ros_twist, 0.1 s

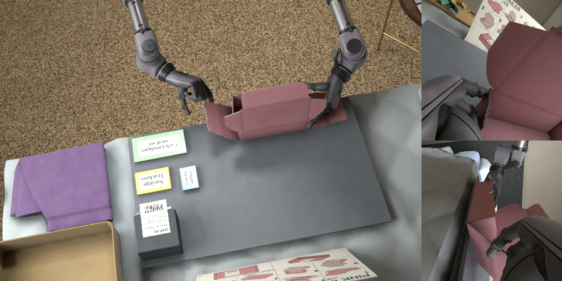R 375 -232 758, 79 6 -61, 17 94 31, 41, tips 15 8 124, 24 84 125, 5 43 74, -11 40 66, -27 38 59. L 458 82 753, -8 -93 -36, -99 4 13, 96, tips 13 34 111, 28 -122 116, 5 -43 74, -11 -40 66, -27 -37 58. Base. Camera 1310 -291 2216, -49 4 -87, 24 97 -9

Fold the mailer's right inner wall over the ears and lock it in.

right_twist: {linear: {x: 0.071, y: 0.053, z: 0.057}, angular: {x: 0.34, y: 0.20, z: 0.48}}
right_gripper: {position: 0.041}
right_thumb: {thumb_x: 0.000, thumb_y: 0.000, thumb_z: 0.000}
right_index: {index_x: 0.000, index_y: 0.000, index_z: 0.000}
right_middle: {middle_x: 0.000, middle_y: 0.000, middle_z: 0.000}
right_ring: {ring_x: 0.000, ring_y: 0.000, ring_z: 0.000}
right_little: {little_x: 0.000, little_y: 0.000, little_z: 0.000}
left_twist: {linear: {x: 0.000, y: 0.000, z: 0.000}, angular: {x: 0.00, y: 0.00, z: 0.00}}
left_gripper: {position: 0.096}
left_thumb: {thumb_x: 0.000, thumb_y: 0.000, thumb_z: 0.000}
left_index: {index_x: 0.000, index_y: 0.000, index_z: 0.000}
left_middle: {middle_x: 0.000, middle_y: 0.000, middle_z: 0.000}
left_ring: {ring_x: 0.000, ring_y: 0.000, ring_z: 0.000}
left_little: {little_x: 0.000, little_y: 0.000, little_z: 0.000}
cmd_vel: {linear: {x: 0.000, y: 0.000}, angular: {z: 0.00}}
